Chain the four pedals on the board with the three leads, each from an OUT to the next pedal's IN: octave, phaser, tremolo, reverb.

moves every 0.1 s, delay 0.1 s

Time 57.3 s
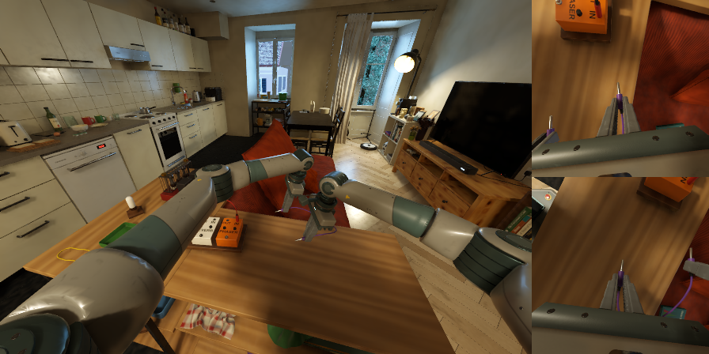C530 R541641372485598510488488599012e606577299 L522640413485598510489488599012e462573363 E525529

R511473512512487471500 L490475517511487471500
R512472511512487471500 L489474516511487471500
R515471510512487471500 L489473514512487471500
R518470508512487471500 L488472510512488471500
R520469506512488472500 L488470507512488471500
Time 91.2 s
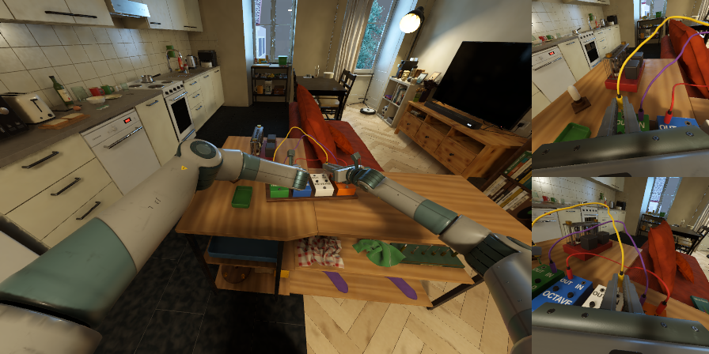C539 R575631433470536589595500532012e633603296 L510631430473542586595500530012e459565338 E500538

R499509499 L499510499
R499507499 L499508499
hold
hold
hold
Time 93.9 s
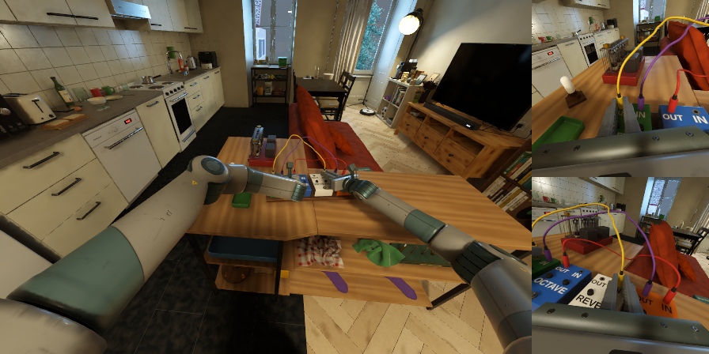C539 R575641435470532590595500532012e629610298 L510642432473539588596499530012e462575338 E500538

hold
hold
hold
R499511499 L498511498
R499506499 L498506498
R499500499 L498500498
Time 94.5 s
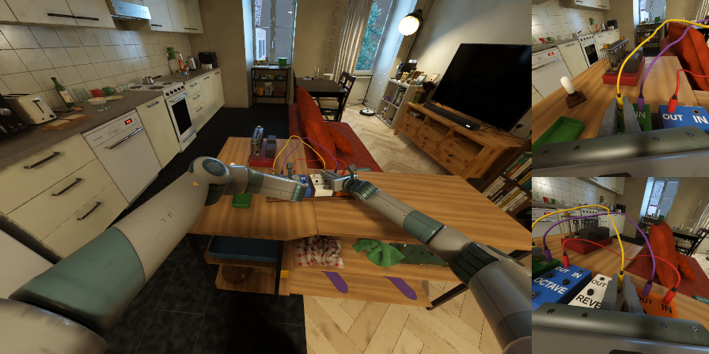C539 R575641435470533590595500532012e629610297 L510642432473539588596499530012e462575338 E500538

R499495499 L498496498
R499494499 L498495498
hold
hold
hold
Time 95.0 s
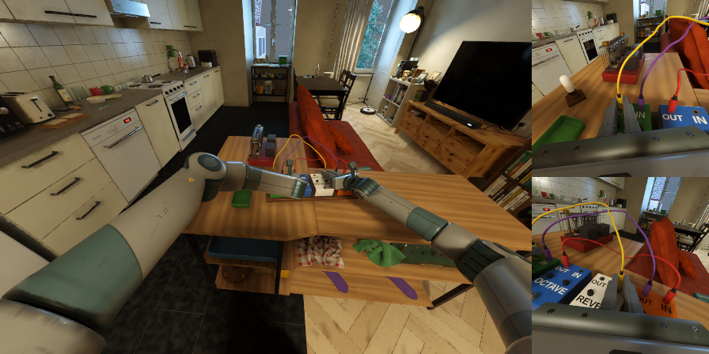C539 R575641433470536588595500532012e630608295 L510641430473543586595500530012e460572337 E500538

R499496499501500500516 L498496498500500500516
R499497499 L498498498
R499498499
R499502498
R501500495 L502499495
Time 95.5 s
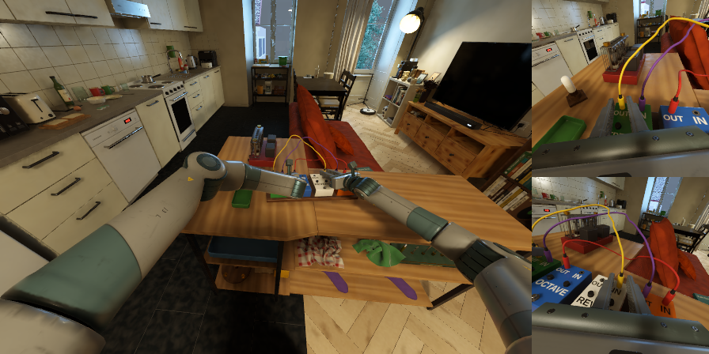C539 R575640433470536589595500532028e630608296 L510641430473543586595500530028e460572338 E500538

R503495489 L503494489
R505487478 L506486479e503488502
R508479469500499500507 L507477470501499500507
R508467464e527485477 L508465465
R508456464500499500517e528478478 L507454464500499501516
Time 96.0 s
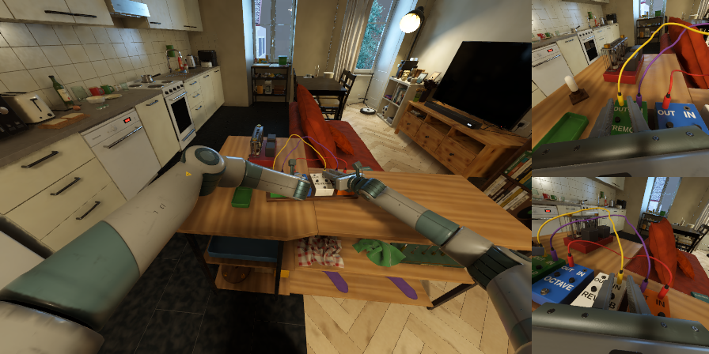C539 R578636427470536588595500532035e634607291 L512636423473542587595500530035e460568338 E500538

R504444465e527471482 L504442466
R502435467500500500511e526467485 L502434468500500500510
R500429468e524464488 L500428469
R500427468500500500510e522463489 L500426469500500500510
R500428469e519464490 L500426470
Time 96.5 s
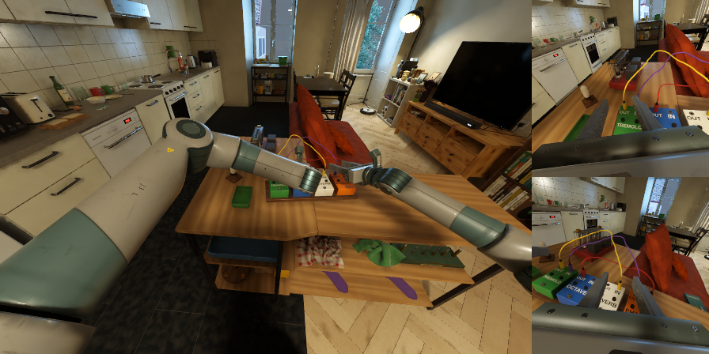C539 R579613414470536589595500532066e645597283 L514613411473542587596500530066e456552339 E500538

R500432471500499500504e516465492 L500430472500499500504
R500443476 L500442476
R499458482 L499456482
R499475489 L499474489
R498487494
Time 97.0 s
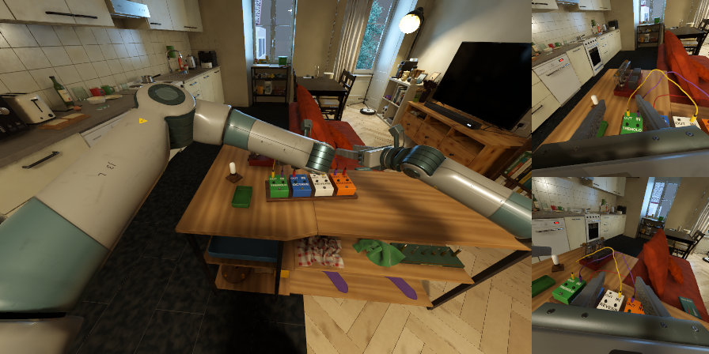C539 R580590405470536588595500532070e652584280 L514590402473542586595500530070e452534337 E500538

hold
L499497499
hold
hold
hold
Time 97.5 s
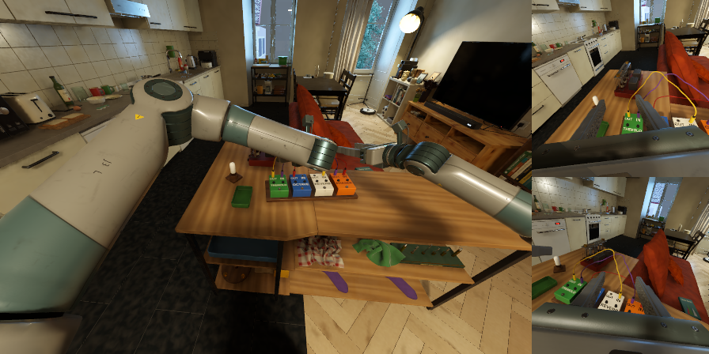C539 R580589404470536588595500533070e652583279 L514588401473542586595500530070e452532336 E500538

hold
hold
hold
hold
hold
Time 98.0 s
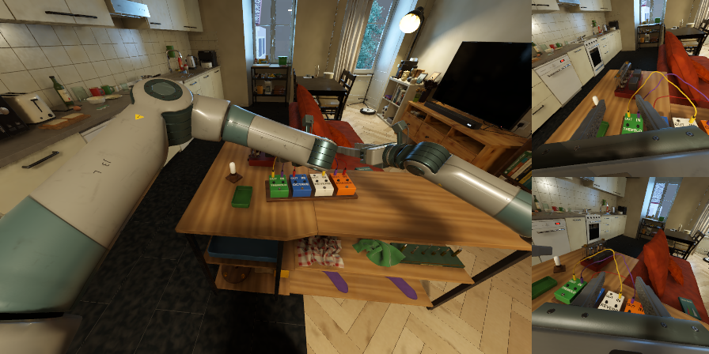C539 R580589404469536588595500533070e652583279 L514588401473542586595500530070e452532336 E500538

hold
hold
hold
hold
hold
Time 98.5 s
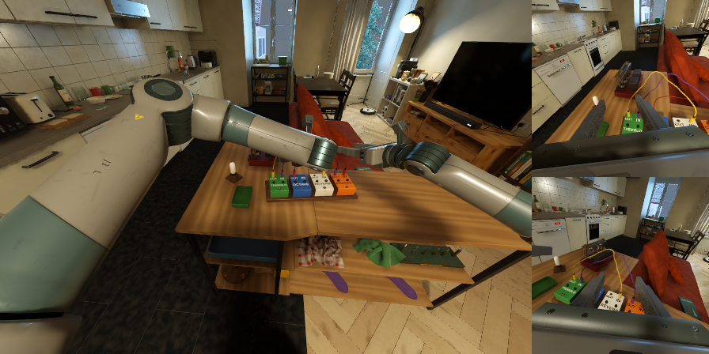C539 R580589404469536588595500533070e652583279 L514588401473542586595500530070e452532336 E500538

done
